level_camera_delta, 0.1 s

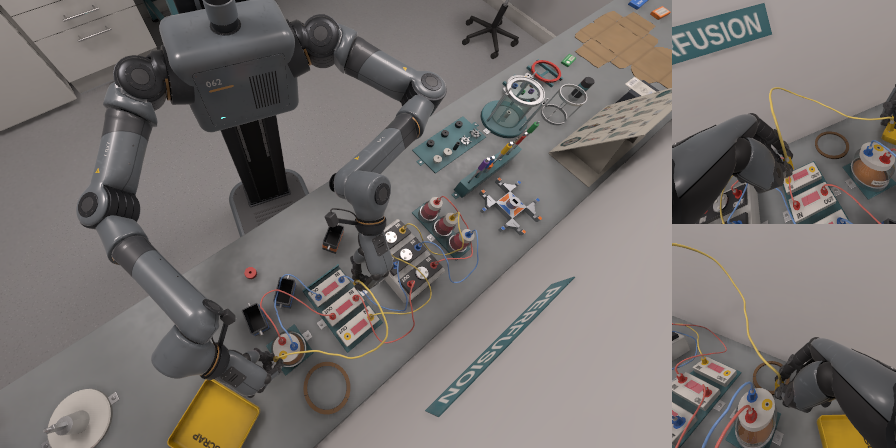R -102 794 4, 31 90 29, 65 2 -76, 0, tips 17 44 123, 25 63 127, 6 35 114, -14 43 56. L 92 727 178, -29 93 -22, -61 0 80, 0, tips 16 -42 121, 25 -62 125, 6 -44 120, -14 -43 57. Base. Camera 1780, 5 92 40, 100 -6 0

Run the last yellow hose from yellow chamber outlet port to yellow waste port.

R500525500500500500500t507539476i497458477m500497498r500500500 L500514500500500500500t510459473i497534482m500515489r500500500 B500500500
